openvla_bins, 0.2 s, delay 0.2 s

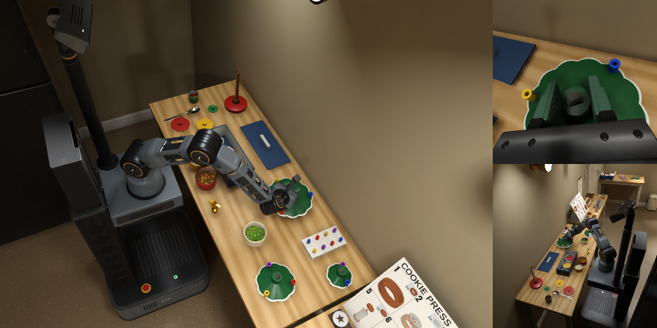R 185 104 1593, 49 -24 84, 80 51 -32, 37. Base. Camera 1397, 6 -61 -79

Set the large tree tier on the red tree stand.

120 94 128 117 135 144 73 128 128 128
